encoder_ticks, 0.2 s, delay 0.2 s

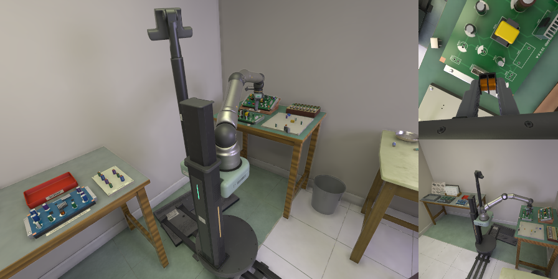R joints -27 55 -28 54 26 77 59, 689 190 96, -3 6 -100, 82 57 0, 23. Torso joints 466. Base. Camera -602 -510 607, 63 61 -47, 66 -75 -8
1739,2674,1735,2662,2349,2927,2718,23,466,0,0,2048

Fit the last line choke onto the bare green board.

1630,2677,1753,2625,2233,2866,2540,0,466,0,0,2048
